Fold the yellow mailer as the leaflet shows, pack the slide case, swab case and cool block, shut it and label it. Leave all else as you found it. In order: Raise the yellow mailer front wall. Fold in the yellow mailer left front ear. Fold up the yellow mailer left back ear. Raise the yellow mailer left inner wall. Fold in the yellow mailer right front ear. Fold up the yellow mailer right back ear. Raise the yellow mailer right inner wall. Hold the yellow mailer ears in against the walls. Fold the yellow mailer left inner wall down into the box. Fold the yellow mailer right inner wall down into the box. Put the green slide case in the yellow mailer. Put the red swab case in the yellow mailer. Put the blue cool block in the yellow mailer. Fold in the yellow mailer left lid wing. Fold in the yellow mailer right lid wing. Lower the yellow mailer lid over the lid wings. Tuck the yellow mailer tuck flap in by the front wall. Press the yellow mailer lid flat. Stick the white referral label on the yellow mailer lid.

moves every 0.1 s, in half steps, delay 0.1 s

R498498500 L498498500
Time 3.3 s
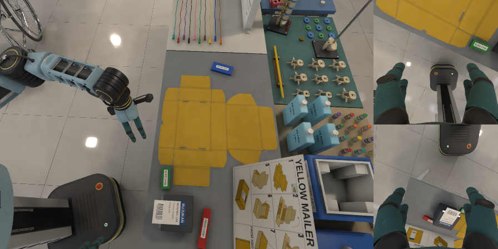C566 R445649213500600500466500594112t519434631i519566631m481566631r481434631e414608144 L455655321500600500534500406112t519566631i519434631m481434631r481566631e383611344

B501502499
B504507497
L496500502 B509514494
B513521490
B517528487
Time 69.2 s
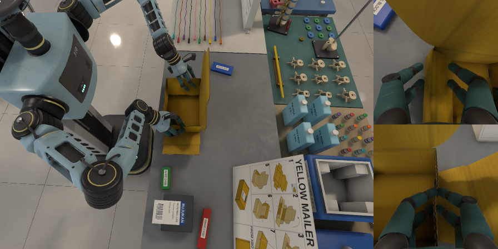C566 R495696330569572498497501400000t519497629i519511630m481506629r481492628e451622263 L507691387550583474499471404046t519531631i519469631m481469631r481532631e446620466

L498504500502500500500t500497499i500503499m500504499r500496499
L498508502506500499500t500493498i500509498m500510498r500491498
L498514502508500499500t500494499
L498516504512500499500t500495499i500508499m500508498r500491498
L498518504512500501500t500497500i500506500m500506499r500492499
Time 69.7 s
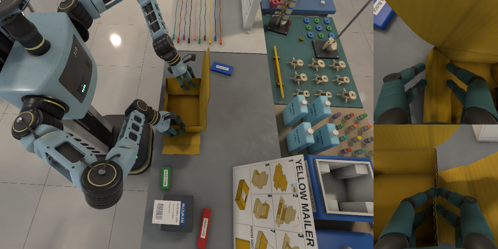C566 R495696330569572498497501400000t519497629i519511630m481506629r481492628e451622263 L507692387550583475499472404037t519527630i519473630m481474630r481530631e447620465

L498516502514500500500t500497500i500505500m500506499r500492499
L498514504512500501500t500494499i500507498m500509498r500489498
L498512504510500499500t500493499i500508498m500510498r500488498
L499510506t500493498i500509497m500511497r500487497
L499508506500500500500t500493498i500509498m500511497r500488497
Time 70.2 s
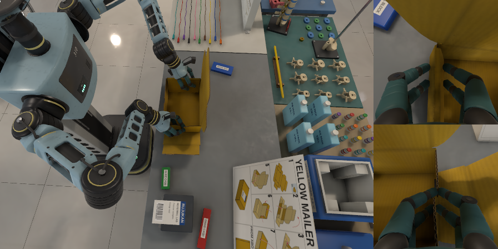C566 R495696330569572498497501400000t519497629i519511630m481506629r481492628e451622263 L507695389550585483499481402019t519519629i519484628m481482629r481521629e449620462

L499508508496500500500t500493498i500508498m500512497r500487496
L499508510494500501500t500492498m500513496r500485496
L499508510t500491498i500508498m500513496r500484495
L499510510t500490497i500508497m500513495r500483494
L499508510494500501500t500489496i500509496m500514495r500481493
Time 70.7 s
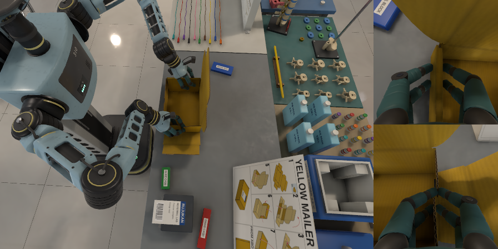C566 R495696330569572498496501400000t519497629i519511630m481506629r481492628e451622263 L507695389550585482498480402014t519518630i519488628m481485629r481520630e448621464

L499506512482500502500t500488496i500510496m500515495r500480493
L500504514472498501500t500487495i500510495m500516494r500478492
L500502514464498502500t500486495i500511495m500517493r500477491
Ri499483491m499489495r499510495 L500502514466498502500t500485494i500511495m500518492r500476490
L501500512474498501500t500483493m500519491r500476489
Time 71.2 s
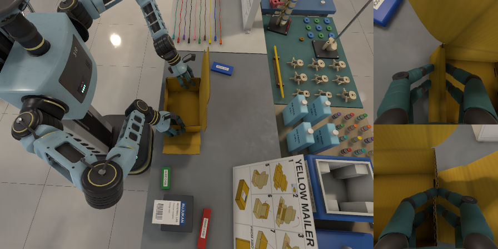C566 R495696330569572498496500400000t519497629i519511630m481506629r481492628e451622263 L507695390550582473498470405013t519519630i519490627m481485629r481520630e444623469

L501500506492498497500t500481492m500520491r500475488
L500502500519496492500e518492482
L497504494541492485500
L497506492554492480500
L497508492554492476500i500512494
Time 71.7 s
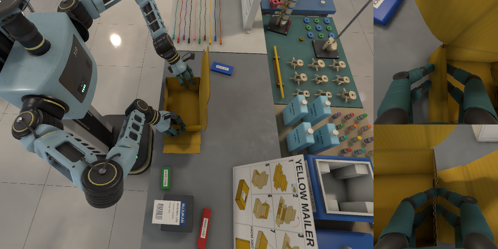C566 R495696330569572498496500400000t519497629i519511630m481505628r481491628e451622264 L506695391552581473497470405012t518519630i519490627m481485628r481519630e444623469

L495510493550494476500t500485494i500515493
L495510495540496481500t500487495i500518491m500521491
L498512498527500487500t500490496i500521489r500477491
Li500524487m500523490
Li500526486r500478492
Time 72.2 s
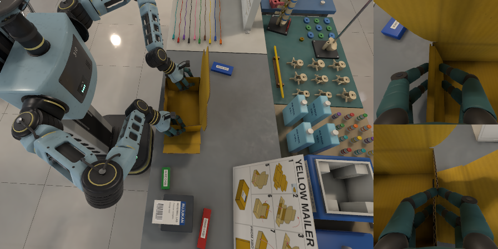C566 R495696330569572498496500400000t519497629i519511630m481505628r481491628e451622264 L506695389562578499499499400012t519512628i519484630m481484629r481518628e453621457

hold
hold
L501510506485502508500i500526485
L503508510466504518500t500493497m500523489
L506508513453506526500e453506566
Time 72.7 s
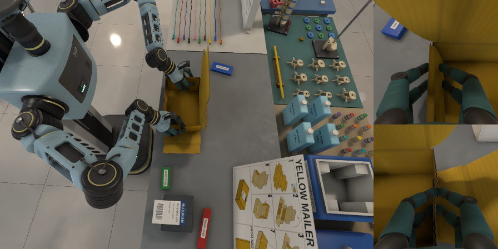C566 R495696330569572498496500400000t519497629i519511630m481505628r481491628e451622264 L506695390561579497499497400012t519513628i519485630m481484629r481518628e453621458

L506506515445506527500t500491496i500523487e447508567
L506502513440504519500t500489495i500520489m500522490r500476490
L504500514439502511500t500486495i500516492m500521491
L503498512454500503500i500513494
L503498508476498501500i500510495r500478490
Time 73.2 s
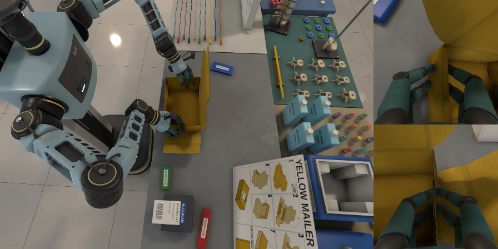C566 R495696330569572498496500400000t519497629i519511630m481505628r481491628e451622264 L506695391549579463497458409010t518519629i519493626m481485629r481516630e442624471

L502500498513494494500t501482493i500508496r500481491
L499504492547492489500
Rm499490496r499510496 L497506488562492483500e563480434
L497508488562492479500
L497510488556494477500t500487495i500512494m500520490r500484492
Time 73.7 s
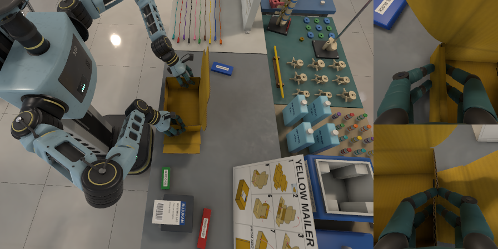C566 R495696330569572498496500400000t519497629i519511630m481505629r481491628e451622264 L506695391555581480497478403008t519514628i519491627m481486628r481513628e445624468

L497510490546496479500t499490496i500515492
L497510492531498486500i500518491m500520490
Lt499493497i500520489
Lt500494498i500521489
Li500522488
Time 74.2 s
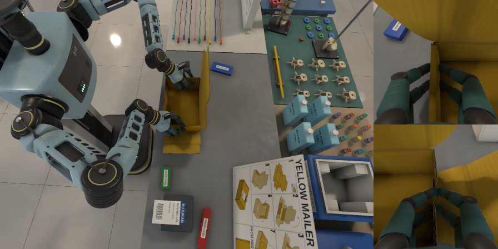C566 R495696330569572498496500400000t519497629i519511630m481505629r481491629e451621264 L506695390564577501499503400008t519511627i519487629m481487628r481513627e453622457

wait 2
Lr500484494
hold
Ri499483491m499490495r499511495
hold
L498508500496500498500i500522487
L498506502488500501500m500520490
L498506502488502501500r500485494
L498506498498502498500
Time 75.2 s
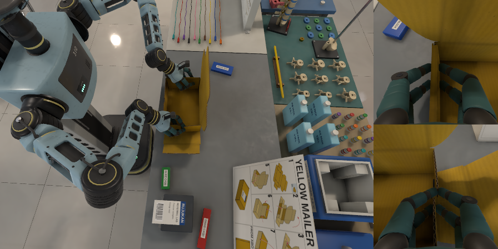C566 R495696330569572498496500400000t519497629i519511630m481505628r481491629e451621264 L506695390563577499499499400007t519511628i519488628m481488628r481512627e453622458

L498506496504502498500r500486495
L498506496506500497500
hold
Ri499483491m499491496r499511495
hold
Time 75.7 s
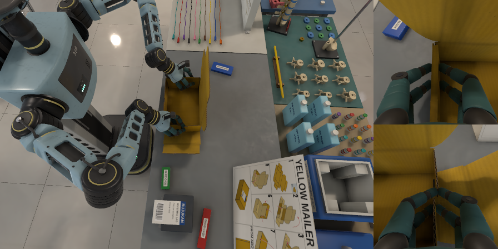C566 R495696330569572498497500400000t519497629i519511630m481505628r481491629e451621263 L506695390564577499499499400007t519511628i519488628m481488628r481513627e452622458

hold
L500506500485502508500
L502504504468504520500
L503504508453506528500
L505500509445506529500t499489497i500520489m500520491r500482492
L503498512432504520500i500517491r500482491e437518568
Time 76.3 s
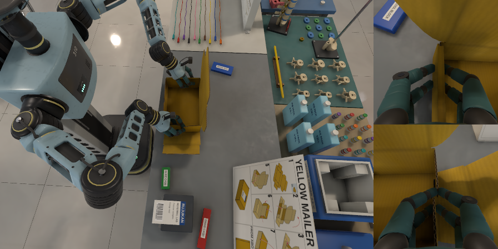C566 R495696330569572498497501400000t519497629i519510630m481505629r481491629e451621263 L506695391557581487498486401004t519513628i519493626m481490627r481510627e449623464

L503494512425502511500t500486495i500515493
L503492512440500505500t500484493i500512495
Li500509496
L502494500500496496500t501481492i500507497m500522489
L499496494523494493500
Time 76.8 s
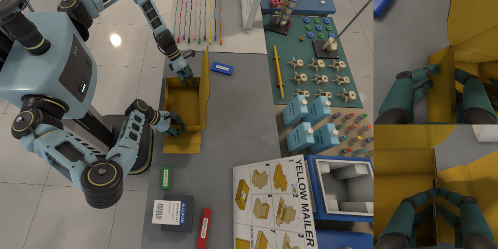C566 R495695330569572498497500400000t519497629i519510630m481505629r481491629e451621263 L506695392548574454497449414004t517518631i519498624m481487628r481510629e438626475

L499500490539492491500i500506497r500482489
L497502490547492491500t501480491m500522490
L497504488553492486500e556486441
L495506489554494482500t501483492i500510495r500482489e558484431
L495506489552496480500i500512494
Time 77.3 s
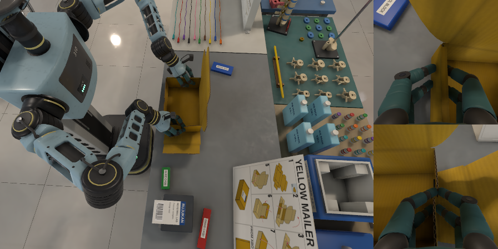C566 R495696330569572498497500400000t519497629i519510630m481505629r481491629e451622263 L506695391556581481498479402004t518513629i519494626m481489628r481509628e445624468

L495508489544496481500t500486494i500515493r500481489
L495506493529498487500t500488494i500517491
L495506495515500492500t500489495i500519490
Li500521488
hold
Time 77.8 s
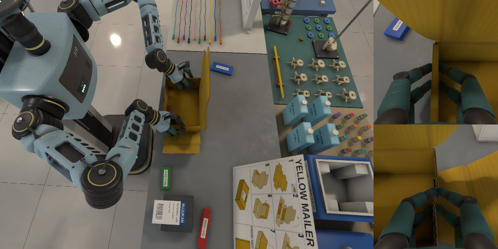C566 R495696330569572498497500400000t519497629i519510630m481505629r481491629e451622263 L506695390564577501499502400004t519510628i519490628m481489628r481509627e453622457

Lt500491496
hold
L498506498501502492500t500494497i500517491m500516492r500485492
L498502500497502478500t500496498i500514493m500513494r500488494
L500500500496502468500t500497499i500512495m500511496r500490496
L502500498496502466500t500498499i500510495m500509497r500491496
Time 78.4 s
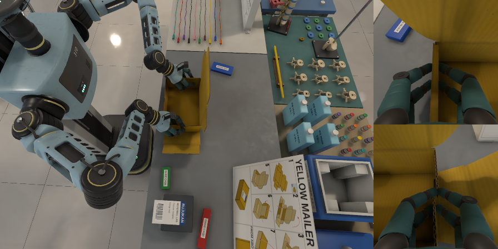C566 R495696330569572498497501400000t519497629i519510630m481505629r481491629e451622263 L506695390569573501499503400005t519510629i519489629m481490628r481509627e453623457

L502502498499502472500i500511495m500508497r500492497
L502508500500502482500t500498499i500510495m500508497
Ri499483491m499490495r499511495 L502514500i500509495m500507497r500493497
L504518502t500499500i500509496m500507498r500493498
Ri499483492m499490496r499511496 L502518502r500494498
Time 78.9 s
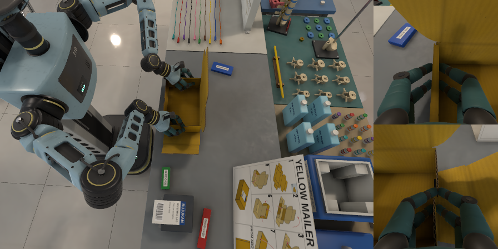C566 R495695330569572498497500400000t519497629i519510629m481505629r481491629e451622263 L507694390576565500499501400006t519511629i519489629m481489628r481510627e453625457

Ri499483492m499491496r499511496 Lt500498499i500506498r500497500
Rt501510495i499483491m499491495r499511495 L502516502503502490500t500499499i500503499m500504499r500498500
Ri499483491m499490495r499511495 L502516502507502487500t500500499i500500499m500500499r500500499
L500518504511502487500t500502500i500498500m500498500r500501499
L501520506517500488500t500504501i500497500m500496500r500503500
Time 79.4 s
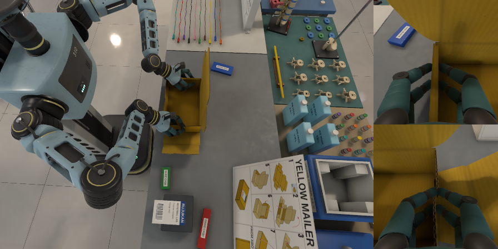C566 R495696330569573498496501400000t519497629i519510630m481505629r481491629e451622263 L507695390576565501498503400008t519512629i519488629m481488629r481511627e453625457

L501522508517500488500t500507501i500493501m500493501r500507501
L501524506513500488500t500508501i500492501m500492501r500511502
L501524506t500507501i500493501m500493502r500512503
Lt500505501i500495501r500506503
L503524506m500497501
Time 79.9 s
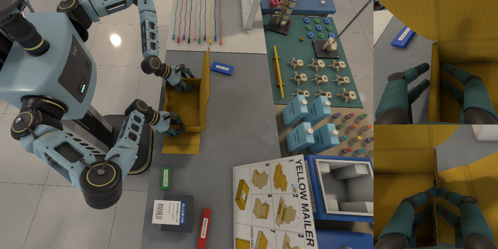C566 R495696330569572498496501400000t519497629i519510630m481505629r481491629e451622263 L507695390575566505498511401025t519521630i519480630m481480630r481522630e455625455

Li500498501r500500501
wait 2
L502506502489498489500t500499500i500503499m500503500r500497499
Rt500507497i499487494m499492497r499508497 L500492500477498493500t500495499i500509498m500508498r500491498
Rt500502499i500496498m500497499r500503499 L500488500479498492500t500496500i500505500m500504500r500496500e487498524
Rt500499500i500501500m500501500r500499500 Lt500496501i500504501m500503501r500497501
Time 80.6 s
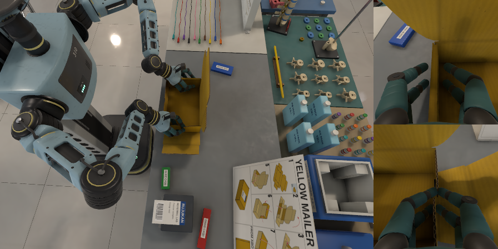C566 R495696330569573498496501400000t519497629i519510630m481505629r481491629e451622263 L507695390574567502498505400026t519521630i519480630m481480630r481521630e454625456

Rt500497500i500503500m500503500r500497500 Lt500497501i500503501m500502501r500498501
Rt500495500i500505500m500505500r500495500 Lt500496501i500504501m500503501r500497501
Rt500488501i500508501m500510501r500490501 Lt500495500i500505500m500504500r500495500
Rm500508502r500488502 L498500500t500495500i500505500m500505500r500495500
Ri500502501r500488502 Lt500494500i500506500m500505500r500495500
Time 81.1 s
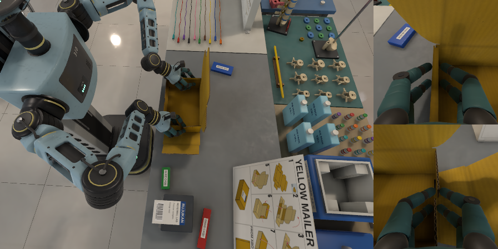C566 R495696330569572498497501400009t519491630i519516630m481511629r481486629e451622263 L507694390576565499498500400013t519515631i519486631m481485631r481515631e453625458

Rm500503501r500491501 Lt500495500i500506500m500505500r500495500
Rr500494501 Lt500499500i500500499m500502500r500495500
Lt500495497i500508496m500507497r500493497
Ri500499500r500499501 Lt500490495i500515492m500514493r500487493
R500494498500500500500t500492500i500507500m500509500r500492500 Lt500486493i500521489m500520490r500482490
